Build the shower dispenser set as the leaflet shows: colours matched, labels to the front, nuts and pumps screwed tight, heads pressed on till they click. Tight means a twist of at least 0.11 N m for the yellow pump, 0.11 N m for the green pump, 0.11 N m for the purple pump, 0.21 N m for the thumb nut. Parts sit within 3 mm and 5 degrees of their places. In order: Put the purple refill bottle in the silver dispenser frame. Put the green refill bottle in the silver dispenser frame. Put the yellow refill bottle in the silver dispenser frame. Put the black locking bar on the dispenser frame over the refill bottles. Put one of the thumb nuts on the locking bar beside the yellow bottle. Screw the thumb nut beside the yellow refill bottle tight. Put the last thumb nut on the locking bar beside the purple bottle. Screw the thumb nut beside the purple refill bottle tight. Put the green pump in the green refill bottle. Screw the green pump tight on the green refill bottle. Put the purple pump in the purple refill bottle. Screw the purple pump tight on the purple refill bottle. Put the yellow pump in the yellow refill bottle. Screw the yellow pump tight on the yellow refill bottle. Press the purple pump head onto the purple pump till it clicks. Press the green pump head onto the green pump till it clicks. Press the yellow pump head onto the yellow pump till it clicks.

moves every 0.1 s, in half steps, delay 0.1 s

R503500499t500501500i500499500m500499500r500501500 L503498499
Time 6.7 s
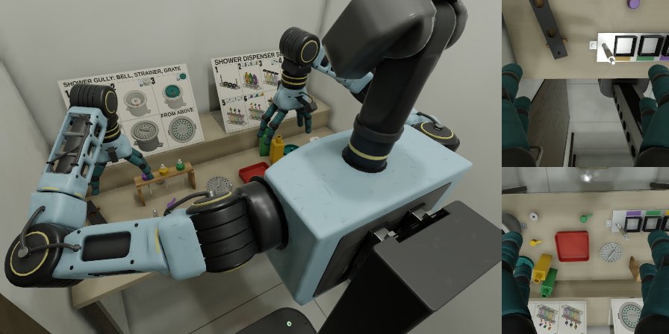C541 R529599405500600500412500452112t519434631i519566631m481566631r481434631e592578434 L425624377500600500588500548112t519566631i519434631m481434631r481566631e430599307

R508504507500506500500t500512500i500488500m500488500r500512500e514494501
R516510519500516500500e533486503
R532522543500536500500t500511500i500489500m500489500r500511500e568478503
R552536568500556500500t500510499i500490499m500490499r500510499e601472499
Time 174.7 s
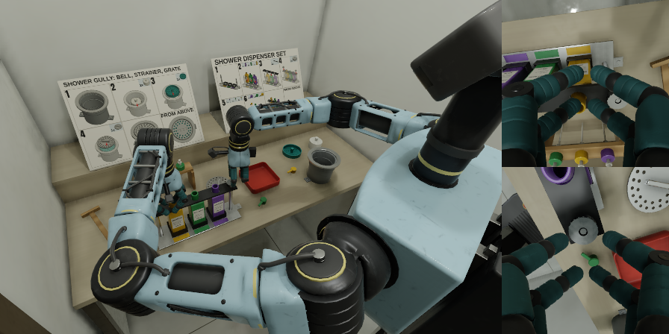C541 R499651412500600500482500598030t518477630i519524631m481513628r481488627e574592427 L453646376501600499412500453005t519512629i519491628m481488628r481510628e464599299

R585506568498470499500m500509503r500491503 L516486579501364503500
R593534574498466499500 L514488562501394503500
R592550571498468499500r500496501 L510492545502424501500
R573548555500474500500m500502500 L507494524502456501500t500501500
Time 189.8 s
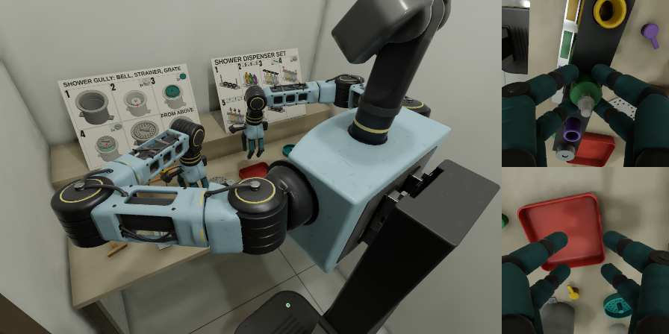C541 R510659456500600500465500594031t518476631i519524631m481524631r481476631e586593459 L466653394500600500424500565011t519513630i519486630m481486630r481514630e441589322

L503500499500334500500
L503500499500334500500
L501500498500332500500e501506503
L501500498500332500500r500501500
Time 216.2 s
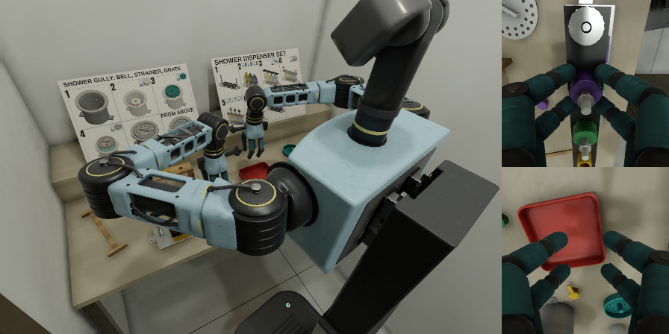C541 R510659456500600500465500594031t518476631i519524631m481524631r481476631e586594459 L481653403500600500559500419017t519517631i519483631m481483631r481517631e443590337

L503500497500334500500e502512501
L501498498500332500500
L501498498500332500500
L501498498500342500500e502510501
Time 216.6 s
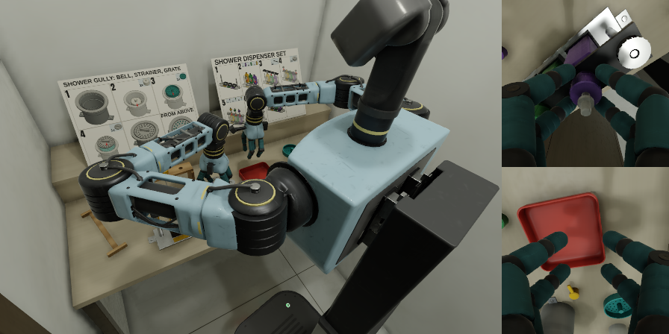C541 R510659456500600500465500594031t518476631i519524631m481524631r481476631e586594459 L481653403500600500599500483017t519517631i519483631m481483631r481517631e443591336

L503500499500384500500
L503500497500430500500
hold
hold
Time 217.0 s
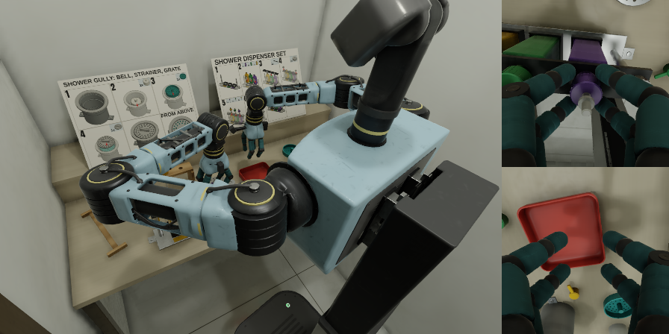C541 R510659456500600500465500594031t518476631i519524631m481524631r481476631e586594459 L481653403500600500580500560017t519517631i519483631m481483631r481517631e444593336

hold
hold
hold
Lt500494500i500505500m500505500r500494500
hold
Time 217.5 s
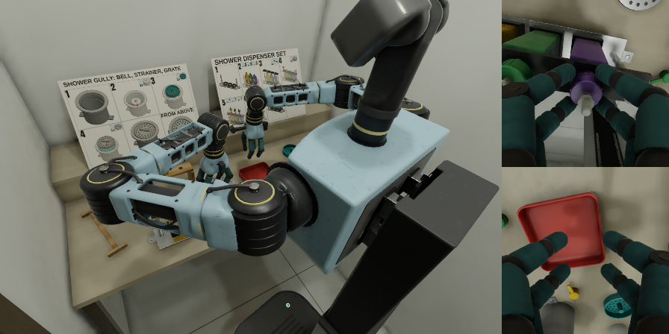C541 R510659456500600500465500594031t518476631i519524631m481524631r481476631e586594459 L481653403500600500577500564017t519517631i519483631m481484631r481517631e444593336

Lt500494500i500505500m500505500
Lt500498499i500502499m500502499r500498499
Lt500495498i500507497m500507497r500493497
Lt500492496i500511495m500512495r500488495
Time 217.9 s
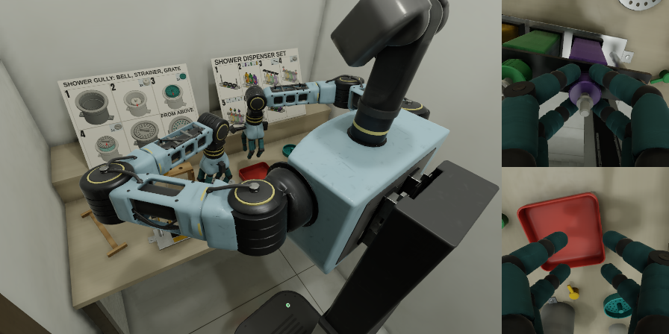C541 R510659456500600500465500594031t518476631i519524631m481524631r481476631e586594459 L481653403500600500577500564007t519511631i519488631m481488631r481512631e444593336

L501498498499508502500t500491497i500513495m500514495r500487495
L501498498500550500500t500493497
L501498498500598500500m500510496e500492504
L501498498500636500500r500489495
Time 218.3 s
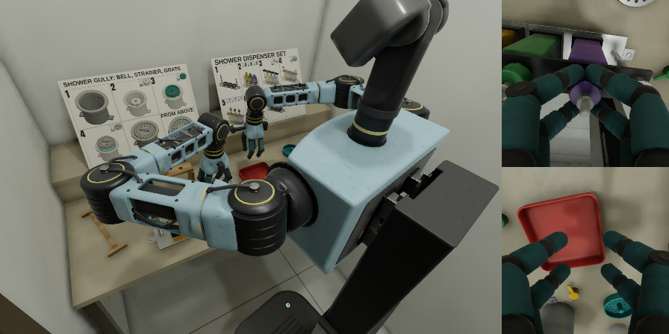C541 R510659456500600500465500594031t518476631i519524631m481524631r481476631e586594459 L481653403500600500581500559000t519507630i519491630m481492630r481509630e444593336

L501500498502656501500
L501498498502662501500e500488504
L501498498500666500500
L501498498500666500500
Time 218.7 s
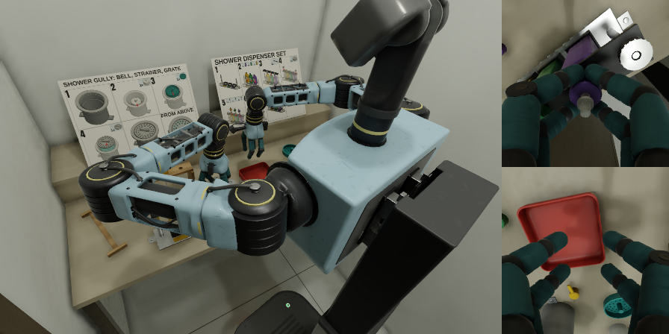C541 R510659456500600500465500594031t518476631i519524631m481524631r481476631e586594459 L481653403500600501597500477000t519507630i519491630m481492630r481509630e443591336

L503500499500666500500e500490504
L503500499500666500500
L501500498500668500500
L501498498500668500500e500490504
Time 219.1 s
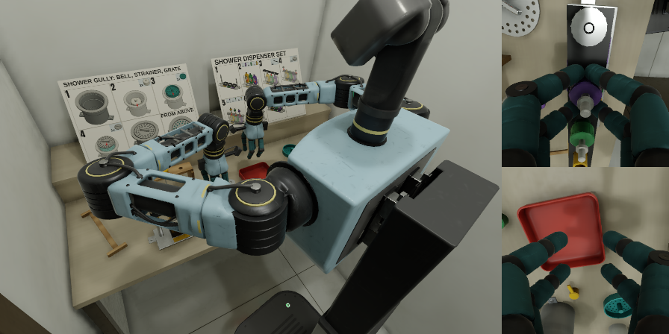C541 R510659456500600500465500594031t518476631i519524631m481524631r481476631e586594459 L481654403500600500553500415000t519507630i519491630m481492630r481509630e443590337

L501498498498668499500
L501498498498666499500
L503500499500666500500e501490507
L503500499500666500500
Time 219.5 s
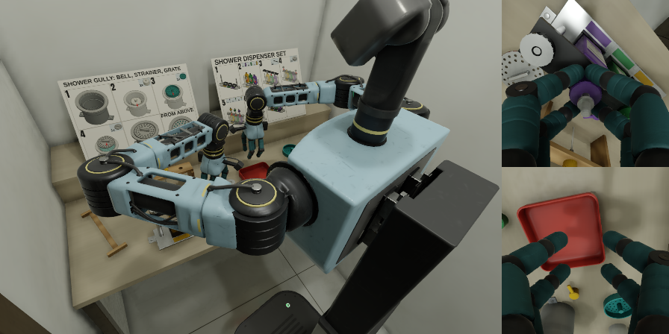C541 R510659456500600500465500594031t518476631i519524631m481524631r481476631e586594459 L481654403500600500458500409000t519507630i519491630m481492630r481509630e443588337

L503498499500666500500
L501498498500666500500e501490507
L501500498500668500500
L501500498500668500500
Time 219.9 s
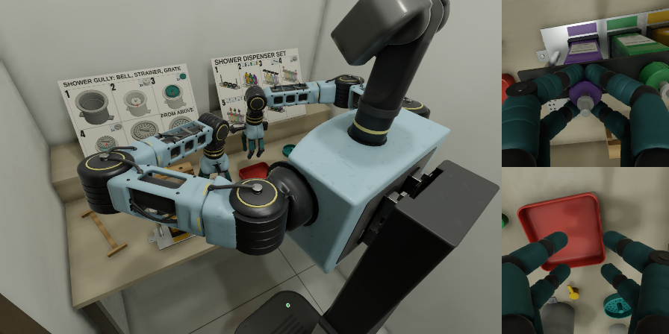C541 R510659456500600500465500594031t518476631i519524631m481524631r481476631e586594459 L481654403500600500403500475000t519507630i519491630m481492630r481509630e443587337

L501498498500668500500
L501498498500666500500e500490504
L501498498500666500500
L501498498500666500500
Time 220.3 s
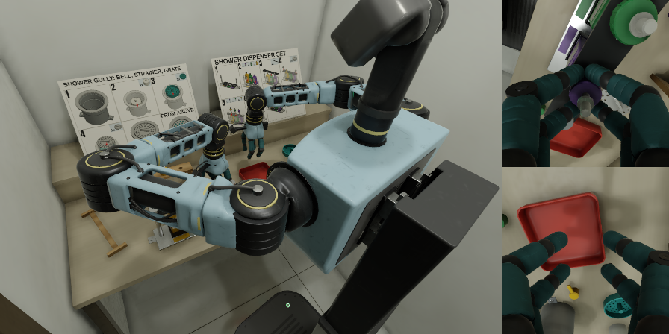C541 R510659456500600500465500594031t518476631i519524631m481524631r481476631e586594459 L481654403500600500420500560000t519507630i519491630m481492630r481509630e443586338

L501498498500666500500e500488504
L501500498502666501500
L503500497502658501500
L503498497502618501500
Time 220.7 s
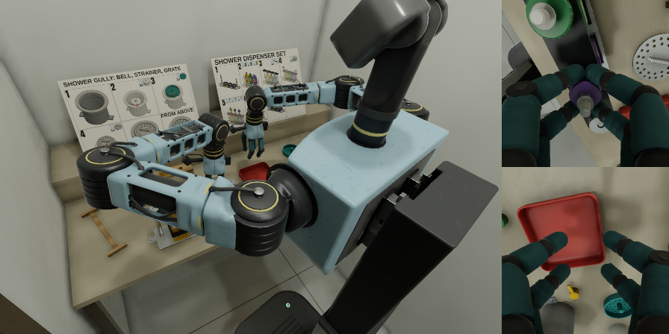C541 R510659456500600500465500594031t518476631i519524631m481524631r481476631e586595459 L481654403500600500495500600000t519507630i519491630m481492630r481509630e443584338

L501498498500570500500
L501498498
hold
hold
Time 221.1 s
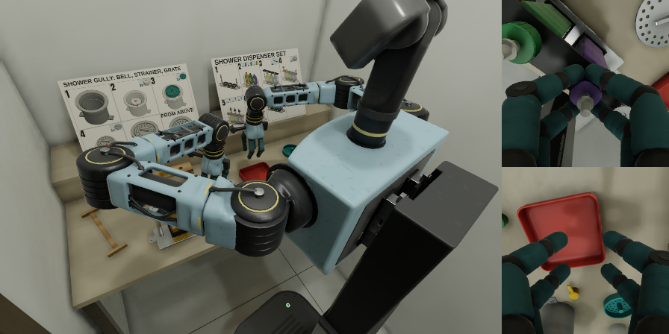C541 R510659456500600500465500594031t518476631i519524631m481524631r481476631e586595459 L481654403500600500535500594000t519507630i519491630m481492630r481509630e443584338

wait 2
L501496498502494501500t499498499i500506497m500505497r500494497
L501496498502456501500t499505501i500498500m500497500r500502500
L501496498499412502500t499509501i500493501m500492501r500507501e501500503
L501498498499376502500t500509501i500492501m500492501r500508501
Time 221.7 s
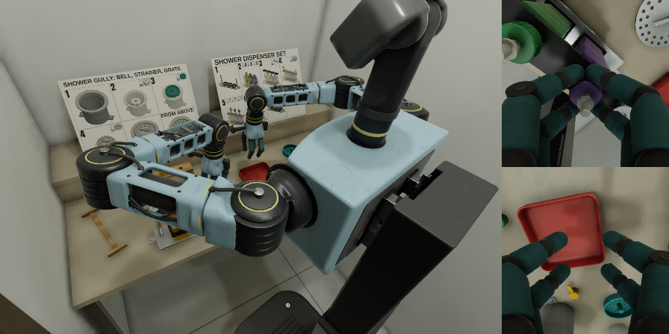C541 R510659456500600500465500594031t518476631i519524631m481524631r481476631e586595459 L481654403500600500531500595002t519509630i519491630m481491630r481510630e443584338

L503498499500358500500t500507501i500492501m500493501r500508501
L503502499500352500500t500503500m500497500r500505500e502504505
L503500499500350500500t500500501i500499500m500499500r500501500
L501500498500350500500t500499500r500499500
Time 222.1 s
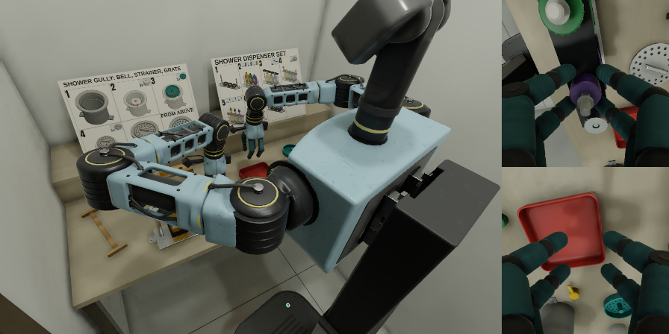C541 R510659456500600500465500594031t518476631i519524631m481524631r481476631e586594459 L481654403500600500463500593019t519518631i519483631m481483631r481518631e443585338

L501498498500350500500
L501498498500348500500e500508500
L501500496500348500500
L501500498500348500500
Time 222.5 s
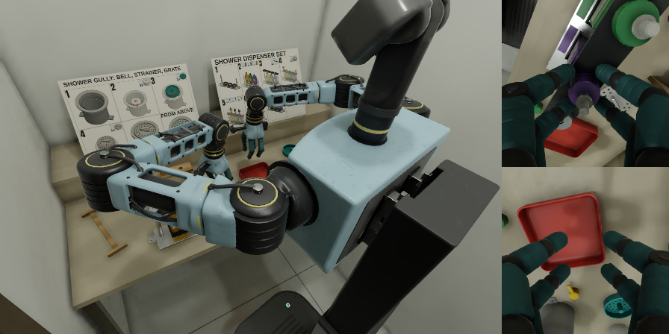C541 R510659456500600500465500594031t518476631i519524631m481524631r481476631e586594459 L481654403500600500408500539018t519517631i519483631m481483631r481517631e443586338

L503498499500348500500e500504500
L503498499500348500500
L503498499500348500500
L501500498500350500500
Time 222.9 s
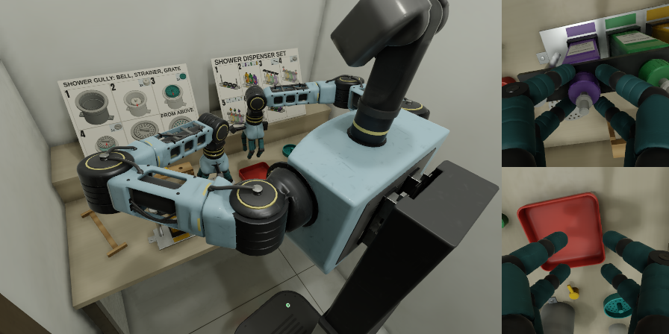C541 R510659456500600500465500594031t518476631i519524631m481524631r481476631e586594459 L481654403500600500409500460018t519517631i519483631m481483631r481517631e443587337

L501500498500356500500e500504500
L501500498500394500500
hold
L503500499500472500500
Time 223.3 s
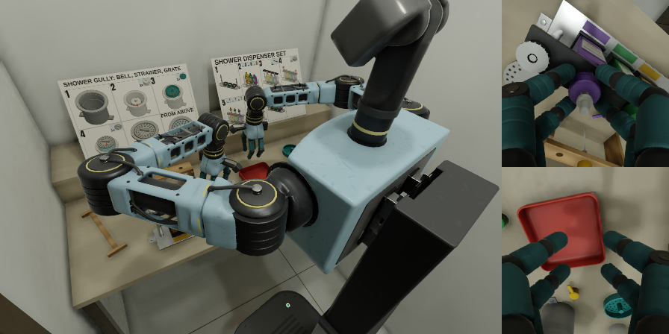C541 R510659456500600500465500594031t518476631i519524631m481524631r481476631e586594459 L481654403500600500461500408018t519517631i519483631m481483631r481517631e443588337

hold
hold
hold
L501498498
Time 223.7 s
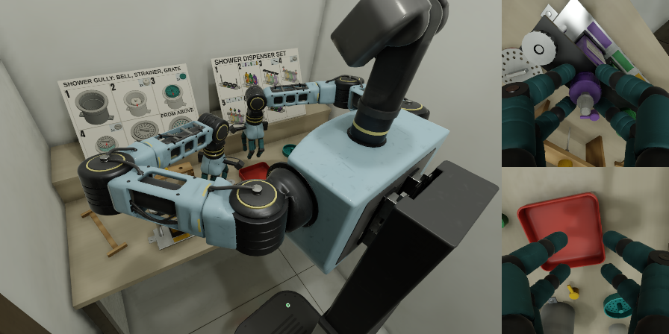C541 R510659456500600500465500594031t518476631i519524631m481524631r481476631e586594459 L481654403500600500473500404018t519517631i519483631m481483631r481517631e443588337

Lt500495500i500505500m500505500r500495500
hold
Lt500495500i500505500m500505500r500495500
Lt500496500i500505500m500505500r500495500
Lt500496498i500505498m500505498r500495498
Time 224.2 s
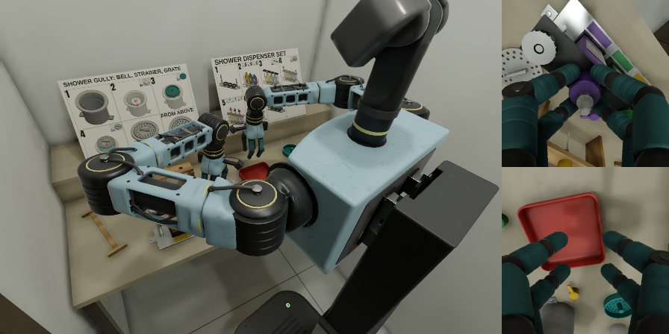C541 R510659456500600500465500594031t518476631i519524631m481524631r481476631e586594459 L481654403500600500472500404008t519512631i519487631m481488631r481512631e443588337

Lt500495498i500507497m500507497r500492497
L501500498500508500500t500495497i500508496m500508496r500492496
L501500496500546500500t500495498r500492497
L501500496500590500500i500507497m500507497
